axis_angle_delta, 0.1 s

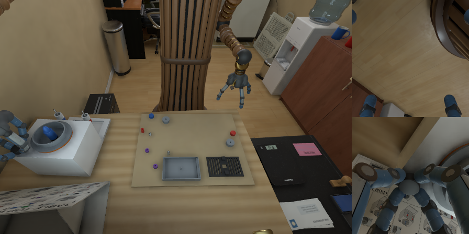R 741 -641 972, -1 0 -100, 22 98 0, 29, tips 0 -24 178, 22 0 177, -2 24 178, -27 -1 179. L 201 323 752, 0 11 -99, 20 -97 -10, 195, tips 0 110 179, 110 0 179, 0 -110 179, -110 0 179. Base. Camera 1036 -111 1492, -65 4 -76, 1 100 4

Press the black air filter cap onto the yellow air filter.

right position: 0.0 0.0 -0.6; rotation: 0.07 0.73 0.68 0.7; gripper: 1.4; thumb: 0.0 1.2 -0.6; index: -1.8 0.0 -0.9; middle: 0.1 -1.7 -0.9; ring: 1.9 0.1 -0.9
left position: 0.0 0.0 0.0
base: 0.0 0.0 0.0
